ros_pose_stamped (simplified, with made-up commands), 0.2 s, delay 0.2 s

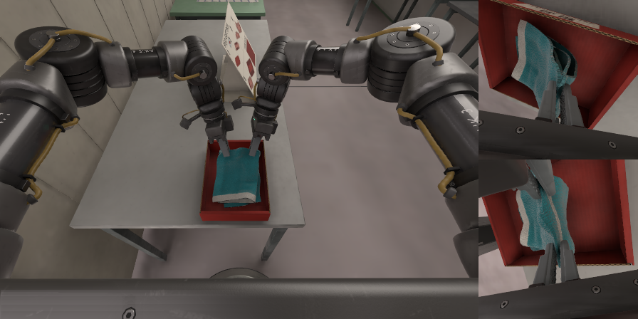R 523 -43 918, -34 23 -91, 94 1 -35, 8. L 521 41 919, -27 -23 -94, 96 -1 -27, 8. Base. Head 0 55. Camera 122 0 1441, 57 0 -82, 0 -100 0
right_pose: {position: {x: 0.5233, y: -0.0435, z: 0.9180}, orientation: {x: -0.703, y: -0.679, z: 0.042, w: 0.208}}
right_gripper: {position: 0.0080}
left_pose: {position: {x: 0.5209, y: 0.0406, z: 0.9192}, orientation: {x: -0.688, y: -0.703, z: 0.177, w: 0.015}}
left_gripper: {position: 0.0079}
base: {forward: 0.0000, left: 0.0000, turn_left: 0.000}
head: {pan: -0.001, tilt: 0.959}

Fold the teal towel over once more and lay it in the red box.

right_pose: {position: {x: 0.5608, y: -0.0419, z: 0.9003}, orientation: {x: -0.703, y: -0.678, z: 0.049, w: 0.208}}
right_gripper: {position: 0.0059}
left_pose: {position: {x: 0.5594, y: 0.0438, z: 0.9019}, orientation: {x: -0.683, y: -0.706, z: 0.185, w: 0.028}}
left_gripper: {position: 0.0043}
